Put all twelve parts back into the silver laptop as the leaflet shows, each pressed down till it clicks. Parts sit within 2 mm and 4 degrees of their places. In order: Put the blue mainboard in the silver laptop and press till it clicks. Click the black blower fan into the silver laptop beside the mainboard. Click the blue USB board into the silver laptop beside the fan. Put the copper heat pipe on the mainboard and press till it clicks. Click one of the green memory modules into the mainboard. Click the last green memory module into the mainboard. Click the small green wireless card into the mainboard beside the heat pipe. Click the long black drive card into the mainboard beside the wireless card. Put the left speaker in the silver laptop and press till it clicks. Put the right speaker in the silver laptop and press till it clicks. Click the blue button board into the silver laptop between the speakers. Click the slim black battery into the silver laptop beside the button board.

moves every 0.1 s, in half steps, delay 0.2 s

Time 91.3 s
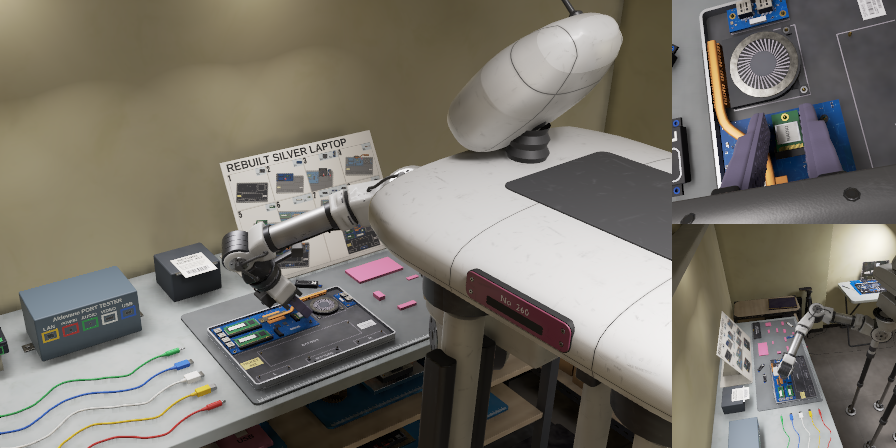C526 R483730619552579532553500415026e535650587

hold
R500484500
R503466503500500500508
R528460509500496500500
R556466516500492500500
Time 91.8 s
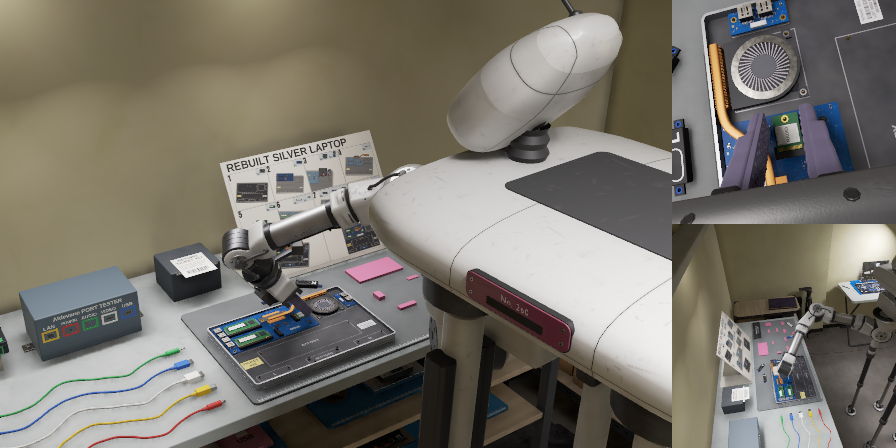C526 R483728619552579532553500415026e536649587

R581472524500490500500
R595474529500490500500
R603478532500488500500
R604482531500488500500e599476481
R604488531500488500500e607500480
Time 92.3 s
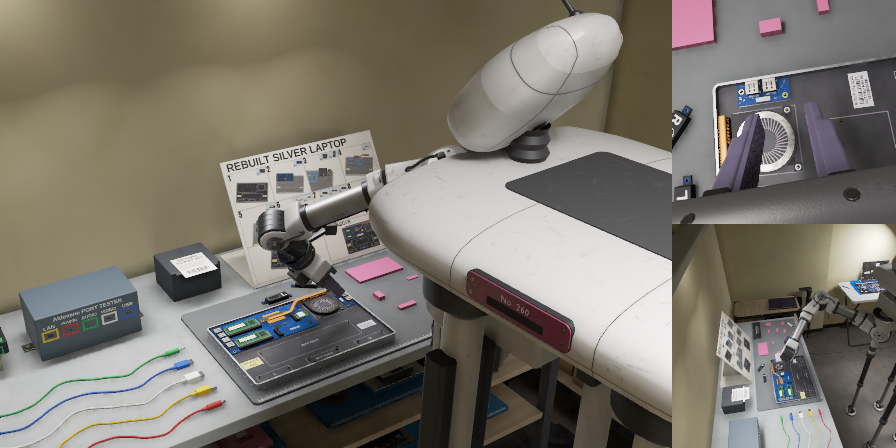C526 R502720625549579537559500420034e552640586

R603490532500488500500e603502475
R604492531500488500500e600506470
R604492530500490500500e601514465
R604496530500490500500e592510460
R603500532500488500500
